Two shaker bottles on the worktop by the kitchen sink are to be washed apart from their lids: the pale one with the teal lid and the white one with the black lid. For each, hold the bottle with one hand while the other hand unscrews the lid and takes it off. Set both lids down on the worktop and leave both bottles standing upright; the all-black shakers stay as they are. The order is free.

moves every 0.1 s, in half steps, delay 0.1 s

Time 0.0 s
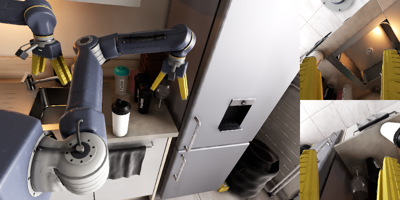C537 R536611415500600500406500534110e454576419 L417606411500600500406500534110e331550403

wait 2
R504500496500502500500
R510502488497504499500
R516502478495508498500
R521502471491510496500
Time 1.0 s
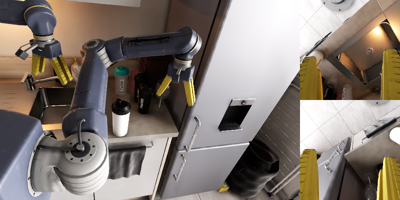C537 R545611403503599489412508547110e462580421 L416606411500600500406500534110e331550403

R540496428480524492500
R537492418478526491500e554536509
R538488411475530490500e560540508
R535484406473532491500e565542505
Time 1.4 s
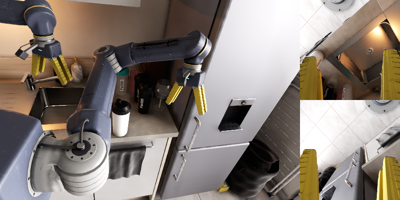C537 R553610386506596472424522561110e473587423 L416606411500600500406500534110e331550403

R530478400470534490500
R523470394470536489500
R515464392467538488500
R507458391466540486500e580552491
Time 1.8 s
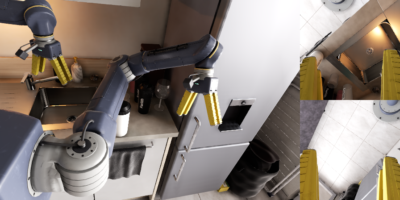C537 R558603363503587451444542572110e488595422 L416606411500600500406500534110e331550403

R498450391464542487500e587556485
R487444395463544485500e588554480
R476438400461548484500e590552474
R463432409461550484500e591552467
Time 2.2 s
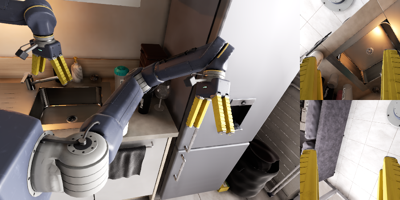C537 R555591341492572431475566571110e507606418 L416606411500600500406500534110e331550403

R452426419461550484500e593550462
R440424430460550482500e594548455
R428422442458552483500e593544448
R420422458459554485500e594538443
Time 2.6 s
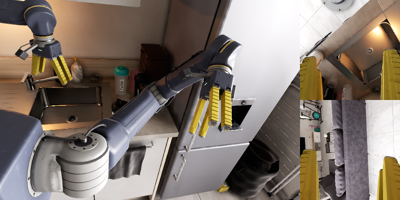C537 R543575325472552419509585552110e527616409 L416606411500600500406500534110e331550403

R412424473461554486500e594528437
R406428487463554485500e592520433
R401436503466556486500e589514428
R402446518466556486500e586510423
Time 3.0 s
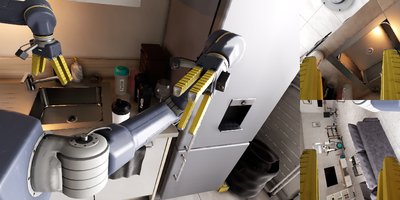C537 R523560322445536425534592519110e546619395 L416606411500600500406500534110e331550403

R411460532467554483500e584510417
R425476542467552479500e579508413
R443496547466548472500e575508406
R458510546464544469500e573506400
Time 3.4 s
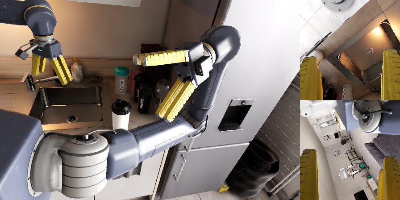C537 R506554331425531441550585481110e563621377 L416606411500600500406500534110e331550403

R474520542462540465500e567500399
R482526540460538462500e560490398
R488530538460534460500e555480400
R490532534460532460500e548470404
